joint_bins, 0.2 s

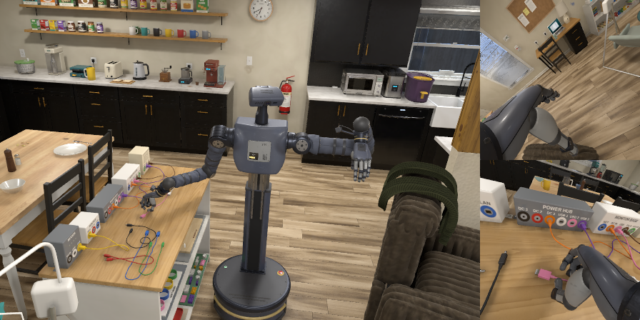R joints -28 13 44 112 -7 -75 92, 216 -622 24, 33 -16 -93, -43 -90 0, 8, tips 17 30 107, 18 63 107, 7 44 74, -10 40 66, -21 39 60. L joints 8 88 34 111 91 -95 20, 410 452 472, 0 0 -100, -100 0 0, 96, tips 15 12 123, 21 -106 124, 4 -106 125, -13 -107 122, -28 -104 102. Torso joints 802. Base. Camera 1950 92 1198, -90 -10 -42, -12 99 4

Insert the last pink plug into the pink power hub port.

125 130 125 119 134 146 121 22 128 128 128 128 128 128 128 128 128 128 128 128 128 128 128 128 128 128 128 128 129 128 255 128 128 128 128 128 128 128 128 128 128 128 128 128 128 128 128 128 128 128
